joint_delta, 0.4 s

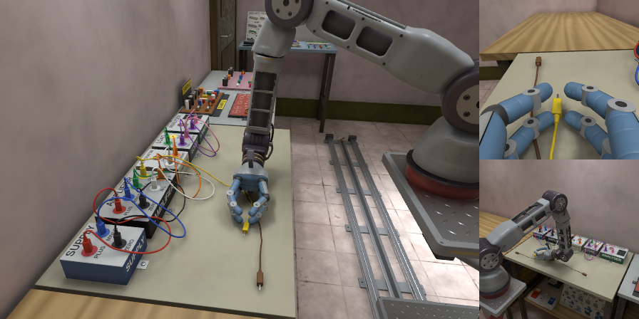R joints 21 64 111 69 74 -84, 702 70 30, 2 95 -31, 100 -2 0, 12, tips 18 -14 147, 18 14 146, -18 14 146, -18 -14 146. Torso joints 466. Base. Camera 659 655 514, 9 -86 -49, -99 -11 2

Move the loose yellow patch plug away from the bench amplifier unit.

R500506498501498496493t500505500i500495500m500495500r500500500 B500500500
